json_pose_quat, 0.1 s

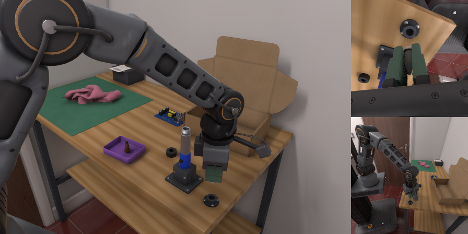R 408 -299 90, 1 -1 -100, -98 -20 -1, 11. Camera -78 -387 510, 82 31 -48, 36 -93 1
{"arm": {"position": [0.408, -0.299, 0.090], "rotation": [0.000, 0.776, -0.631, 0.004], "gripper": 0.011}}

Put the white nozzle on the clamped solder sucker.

{"arm": {"position": [0.413, -0.290, 0.141], "rotation": [0.000, 0.792, -0.610, 0.004], "gripper": 0.000}}
